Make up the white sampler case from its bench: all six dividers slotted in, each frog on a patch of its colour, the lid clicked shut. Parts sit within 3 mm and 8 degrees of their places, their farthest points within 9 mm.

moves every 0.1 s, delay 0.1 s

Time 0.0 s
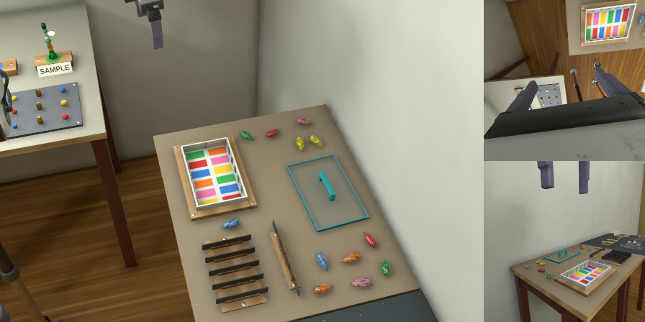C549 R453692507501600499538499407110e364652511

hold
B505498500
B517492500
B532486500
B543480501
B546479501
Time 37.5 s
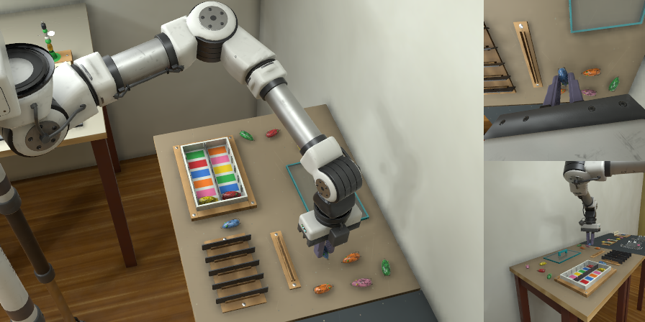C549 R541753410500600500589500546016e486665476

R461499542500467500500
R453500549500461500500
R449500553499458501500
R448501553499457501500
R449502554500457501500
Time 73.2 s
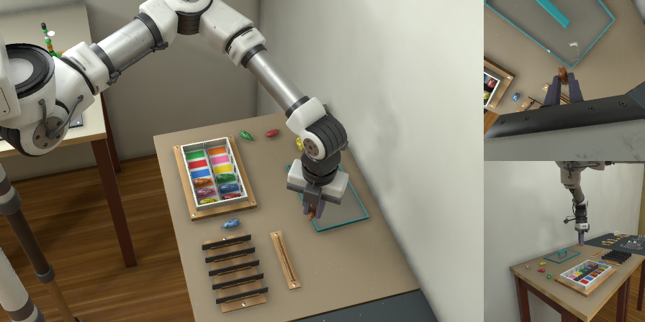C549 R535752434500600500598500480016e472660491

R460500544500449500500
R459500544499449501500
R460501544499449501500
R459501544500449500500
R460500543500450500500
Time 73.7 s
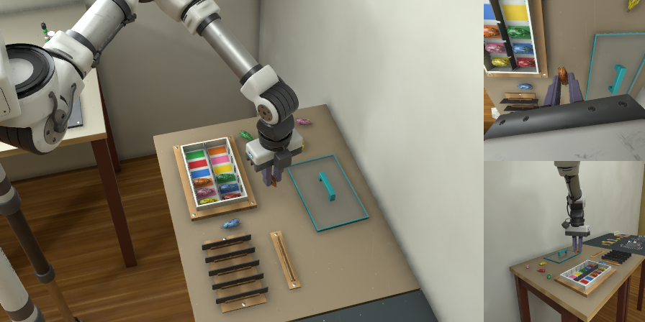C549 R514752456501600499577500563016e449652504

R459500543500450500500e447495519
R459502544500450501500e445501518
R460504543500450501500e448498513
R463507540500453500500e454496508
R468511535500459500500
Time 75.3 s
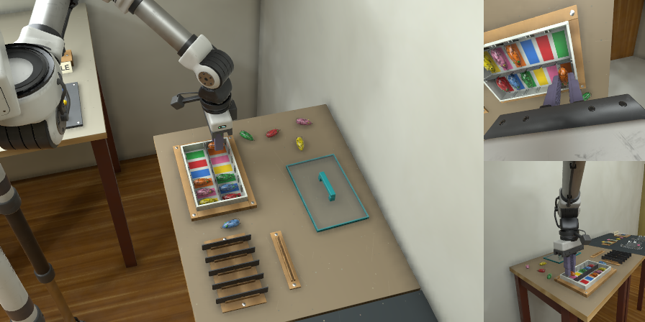C549 R488760484501600499474501597016e417653513

R500510500
R500507500500500500504
hold
hold
hold
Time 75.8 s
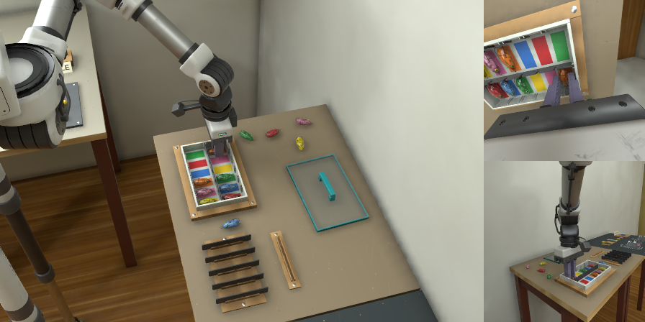C549 R488764484500600499474501597019e418655513

hold
hold
R500493500
R500486499
R501475499500501500500
R503469500500504500500e491490497
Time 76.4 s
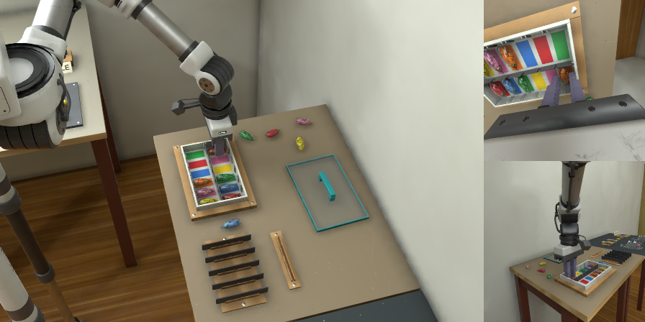C549 R488761484501600499474501597020e416651513

R509475505500512500500e491503501
R515488511500522500510e499512503
R524498519500534500500
R531503523500542500500
R532508524500544500500
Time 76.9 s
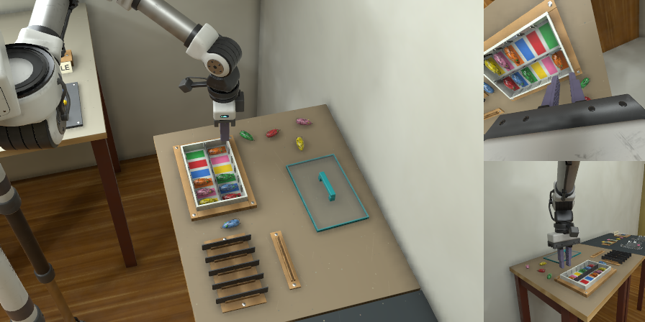C549 R495752489501600499510501599029e418655513

R528512521501539500500
R519511515501527500500
R511507508500516500500
R504503504
hold
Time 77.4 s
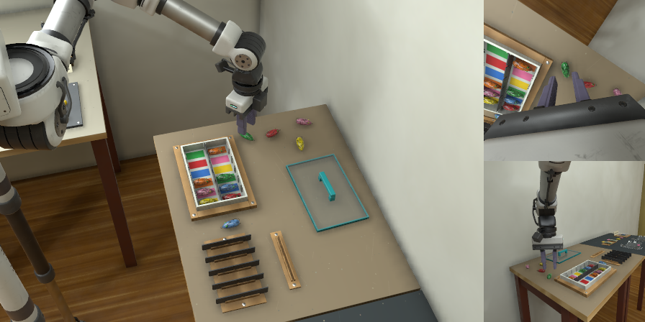C549 R506757497500600499557501582030e424661514

hold
hold
R500506500
R500513500
R501517499
R501516500501501500500
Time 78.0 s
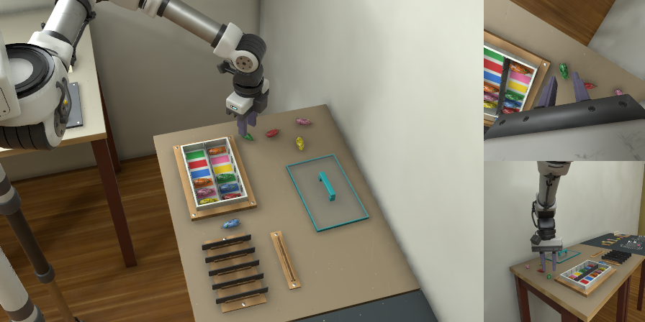C549 R506760497500600499557501582030e425663514

R500513500
R500509500
R500505500
hold
hold
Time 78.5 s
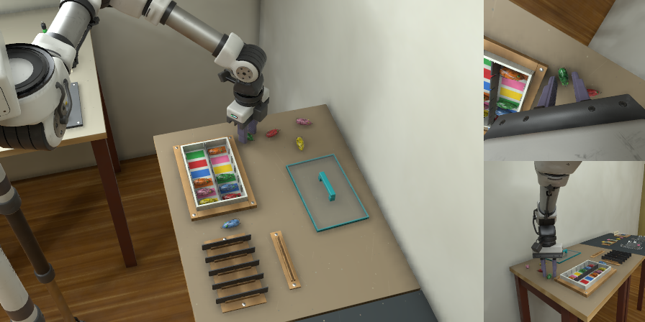C549 R506765497500600500558500582030e426665514

R500499500500500500484
hold
R500500500
hold
hold
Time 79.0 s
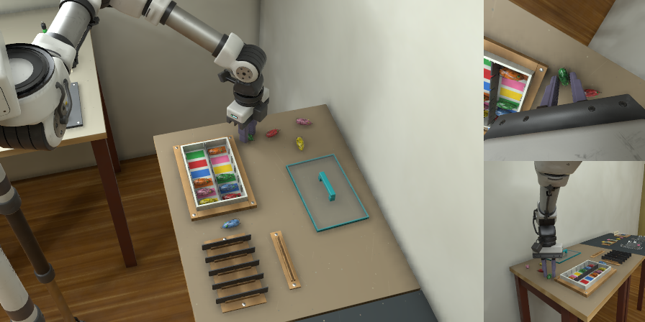C549 R506765497500600500558500582016e426665514

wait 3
R500493500
R500485500
R499472499500499499500
R496466497499497500500
R485473493500488500500
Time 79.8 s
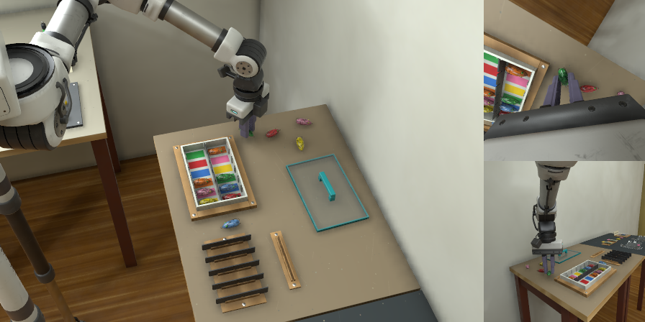C549 R506758497501600500557500582016e424660514

R473486486500478500500
R457497478500466500500
R447502473499458501500
R444508471499456501500
R450513474500460501500e469497499
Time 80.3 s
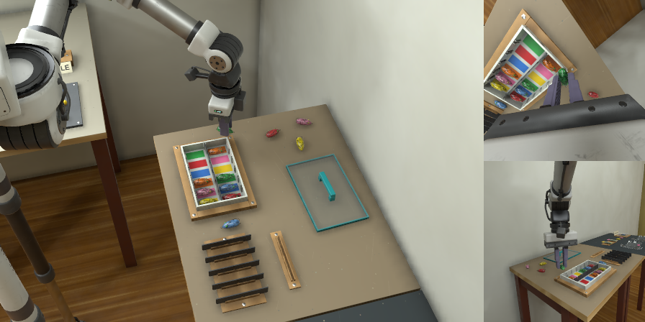C549 R487753487500600499510501600016e409651513

R466512482500472500500e480502499
R481508490500484500500e488503500
R493503496
R498501499499498501500
hold
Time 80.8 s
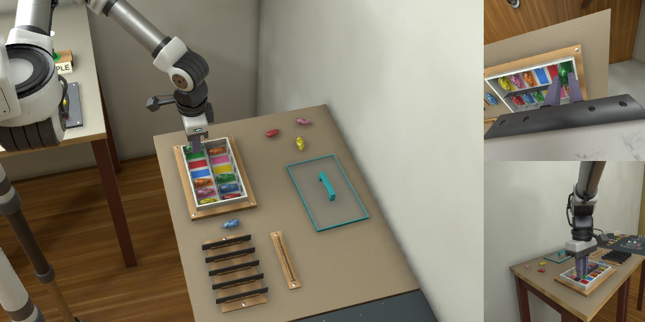C549 R475757481500600500475500597016e403652512

hold
hold
R500507500
R500513500
R500516500
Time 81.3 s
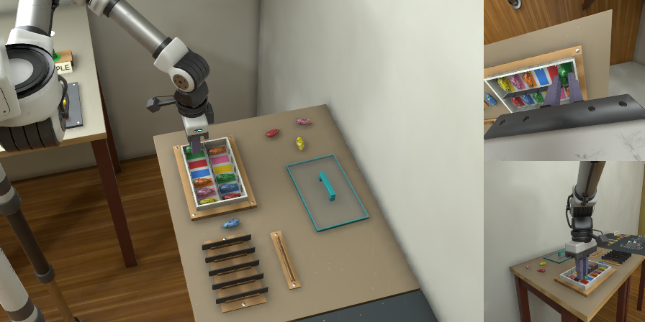C549 R475759481499600499475501597016e404654513

R501514500
R500511500501500500500
R500507501501500500504
hold
R500501500
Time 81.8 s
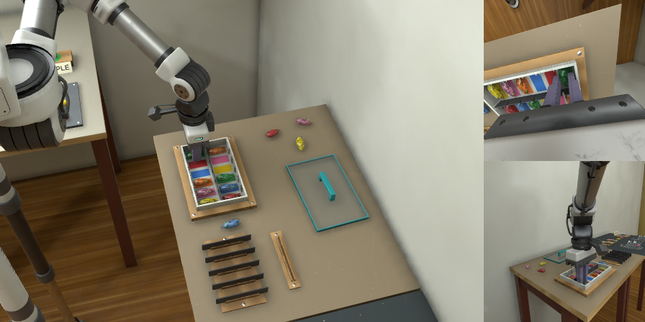C549 R475764481499600499475500597020e405657514

hold
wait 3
R500492499
R501483499
R503473499
R507469501500501499500
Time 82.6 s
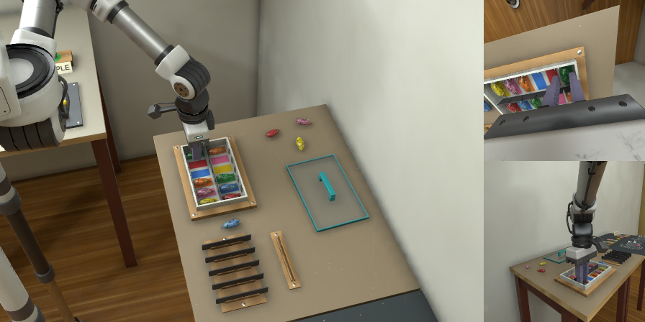C549 R475760480500600500475500597020e404653513

R522477508500504499500
R539490516500507498510
R556498523501509498500
R564500527501510497500
R569499529501511496500
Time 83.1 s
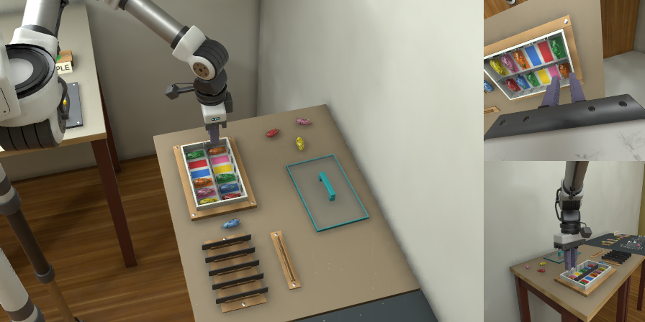C549 R492752487502600500484500599020e416653513

R569499530501512496500
R570500530502512496500
R569502529502511496500
R566507528502511497500
R559512525502510497500
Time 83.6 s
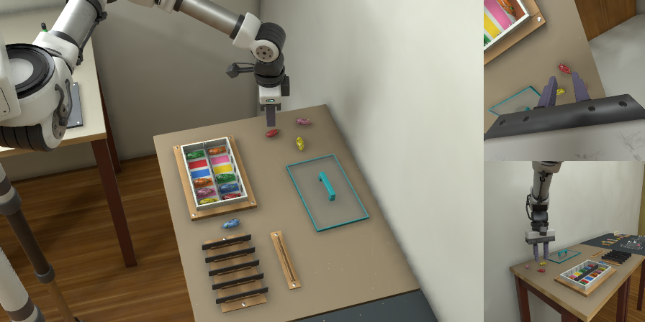C549 R526753502508600501504499600030e439664511

R542512518502507497500
R523509511502504498500
R509504506
hold
hold
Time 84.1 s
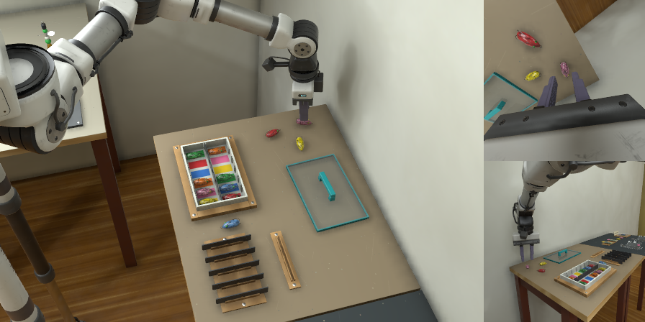C549 R541757509510599502513497599030e449670508

hold
hold
R501507500
R501513500500499499500
R502518500
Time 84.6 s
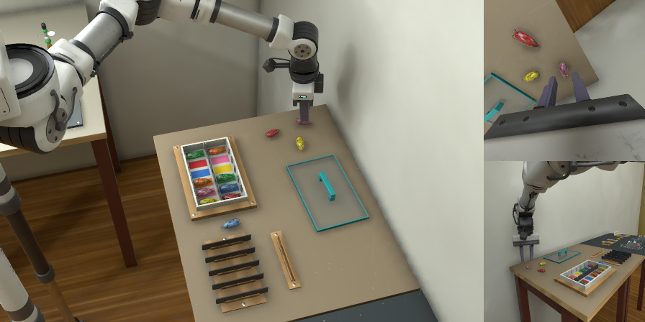C549 R542760509511599502512496599030e449672507

R502516501
R502513500
R501508500
R500504500
hold
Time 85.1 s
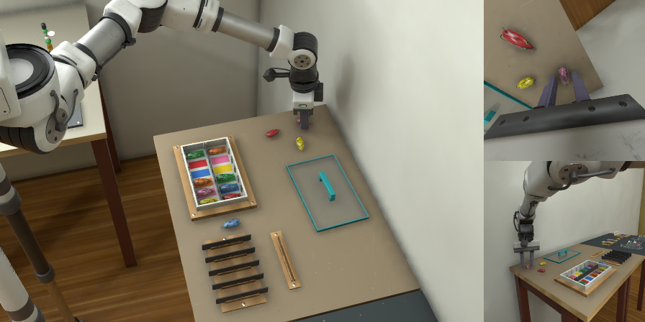C549 R542765509511599502512496599030e450675507

hold
R500500500500500500484
hold
hold
hold
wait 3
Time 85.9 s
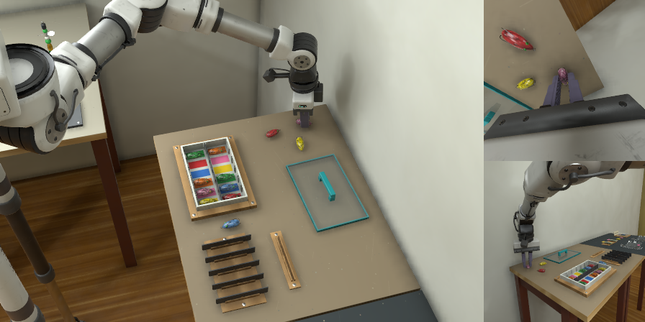C549 R542765509511599502512496599016e450675507

hold
R499494500
R498486500
R497473499
R493466497
R485472491500497500500
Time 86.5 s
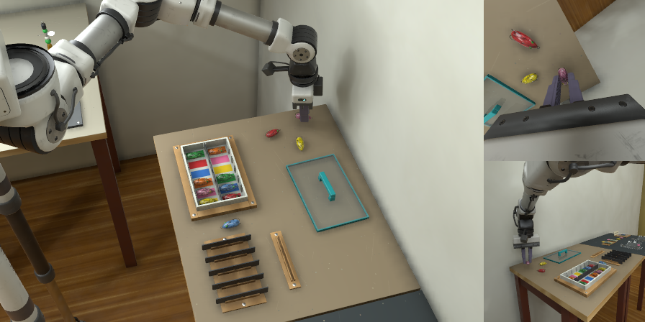C549 R541756509512599503512496599016e448669508

R474485485499495500500
R461495477499492500500
R450499471498490500500
R444501466498488500500
R442502465498487501500
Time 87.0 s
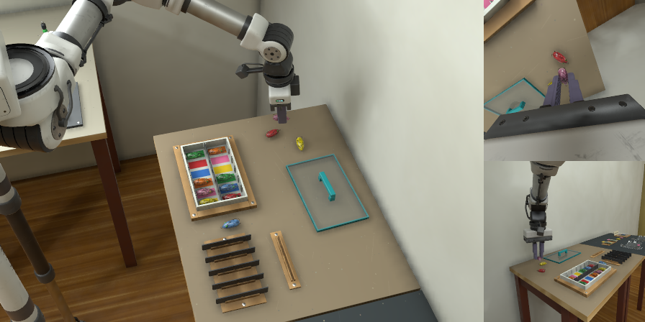C549 R521752497512599502498498600016e432659512

R442503464498488501500
R443505465498488501500
R447508467498489500500e469494502
R454511472499490500500e475500502
R469511481499493500500
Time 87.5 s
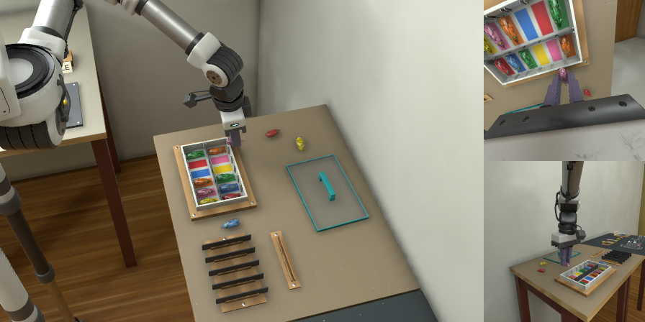C549 R494755480511599503478500598016e415654513

R483508489
R494504496499499501500
R498501499
hold
R500500500
